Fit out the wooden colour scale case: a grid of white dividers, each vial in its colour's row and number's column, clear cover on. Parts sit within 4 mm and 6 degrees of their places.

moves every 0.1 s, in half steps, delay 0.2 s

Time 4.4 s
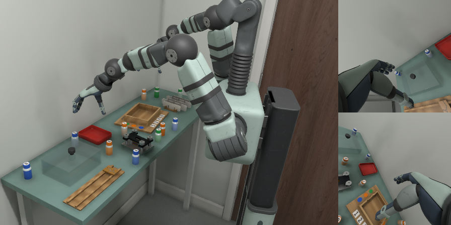C527 R483630610500600500401500517081t513492604i520585605m505588605r491534556e543558556 L434642522500600500599500486081t513510603i518411604m503411605r489410602e511567477

R529536552503536500500t500510500i500490500m500489500
R533538555503538500500t500511500i500489500m500489500
R533538555503538500500t500511500i500489500m500489500
R533538555504538498500t500511500i500489500m500489500
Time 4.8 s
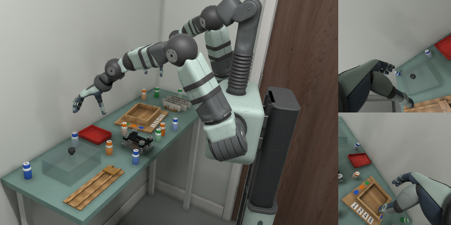C527 R489638621501600501408500540057t513504605i520571606m505575605r491533556e539559559 L434642522500600500599500486081t513510603i518411604m503411605r489410602e511567477

R533538555504540498500t500511500i500489500m500489500
R531538553504540501500t500510500i500489500m500488500
R531538553504538501500t500510500i500494500m500488500
R533538555504538501500t500510500i500494500m500495500
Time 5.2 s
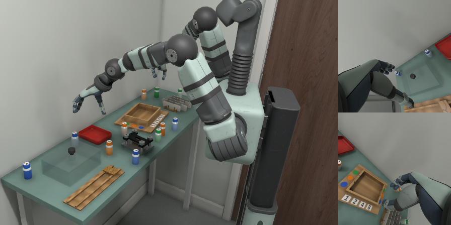C527 R494646632502600503421500562033t513515605i520559606m505563605r491533556e534560561 L434642522500600500599500486081t513510603i518411604m503411605r489410602e511567477

R531536556504538501500t500504500m500495500
R530536555504538501500t500504500m500497500
R531538553504538501500t500503499i500497499m500496499
R531538553504540501500t501510497i500495498m500494498r500500498e454538531
